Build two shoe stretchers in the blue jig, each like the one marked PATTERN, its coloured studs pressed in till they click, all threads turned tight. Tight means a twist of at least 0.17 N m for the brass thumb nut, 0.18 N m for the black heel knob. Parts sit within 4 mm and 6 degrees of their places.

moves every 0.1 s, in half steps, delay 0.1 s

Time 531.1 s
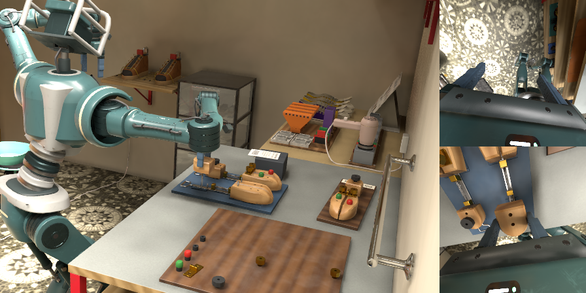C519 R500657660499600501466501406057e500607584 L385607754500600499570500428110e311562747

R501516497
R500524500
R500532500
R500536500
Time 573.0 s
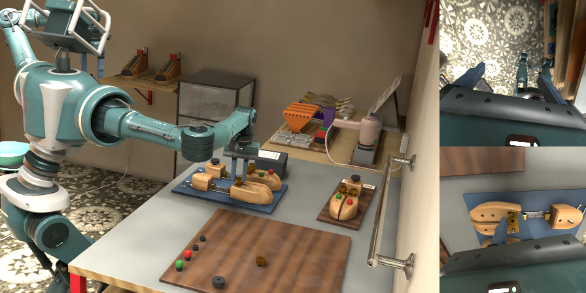C519 R530663645499600500401499513024e496612577 L385607754500600499570500428110e311562747

R500500500501380502500
R500500500501380502500
R500500500501382502500
R500500500500380500500e502496499
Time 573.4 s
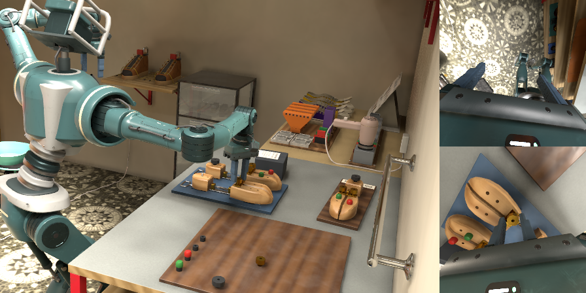C519 R530663645499600500426499433030e496612577 L385607754500600499570500428110e311562747

R500500500500382500500
R500498500503380501500
R500500500501380502500
R500500500500382500500
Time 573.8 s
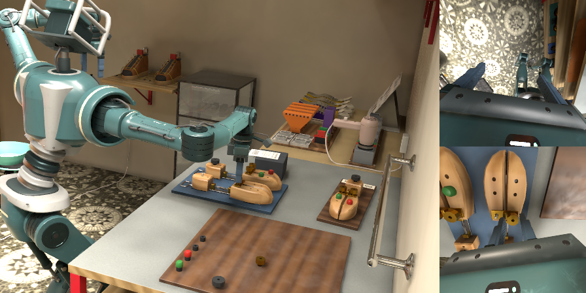C519 R530663645499600501503501400030e496612577 L385607754500600499570500428110e311562747

R500500500500380500500
R500500500501380502500
R500500500501382502500e502496499
R500500500501382502500
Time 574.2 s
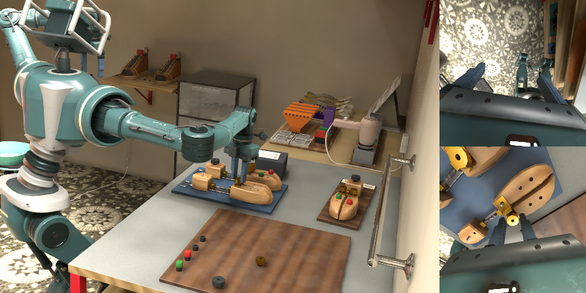C519 R530663645499600500579501439030e497612577 L385607754500600499570500428110e311562747

R500500500501380502500
R500502500501380502500
R500500500503380501500
R500500500503380501500
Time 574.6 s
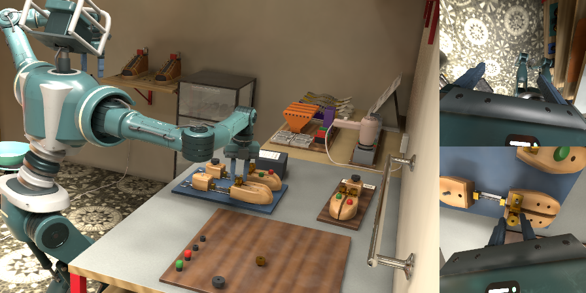C519 R530663645499600500598501522030e497612578 L385607754500600499570500428110e311562747

R500500500500380500500
R500500500500382500500e503496501
R500500500501382502500
R500500500501380502500
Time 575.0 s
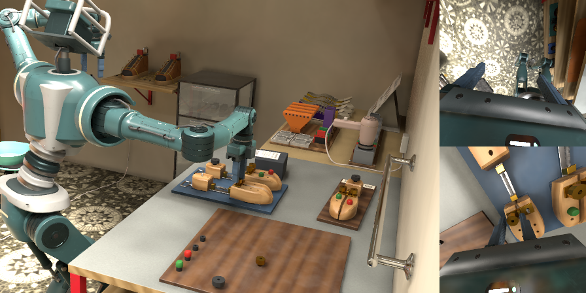C519 R530663645499600500545500589030e496612577 L385607754500600499570500428110e311562747

R500500500501382502500
R500500500500382500500
R500500500500380500500
R500500500501388502500
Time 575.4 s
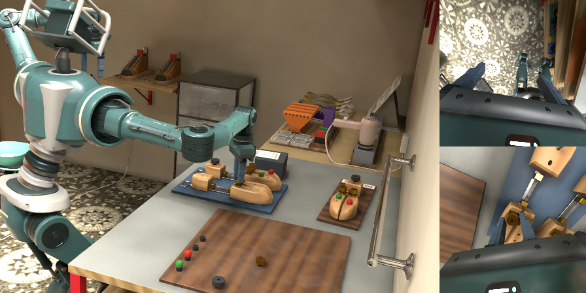C519 R530663645499600500461500592030e496612577 L385607754500600499570500428110e311562747

R500500500501430502500
R500500500500474500500
hold
hold
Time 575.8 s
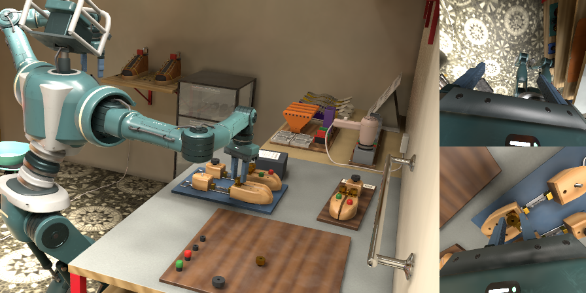C519 R530663645499600500426499567030e496612577 L385607754500600499570500428110e311562747

R500500500500500500489
hold
hold
hold
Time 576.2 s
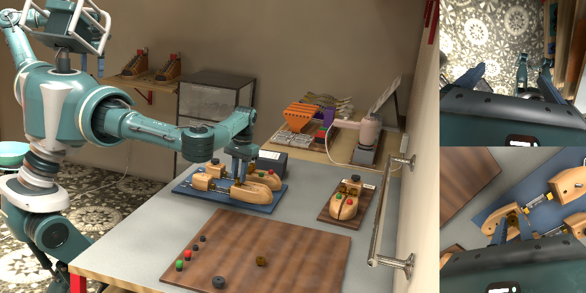C519 R530663645499600500426499567024e496612577 L385607754500600499570500428110e311562747

R500500500500508500500
R500500500500546500500e502494499
R500500500500586500500
R500500500499606498500
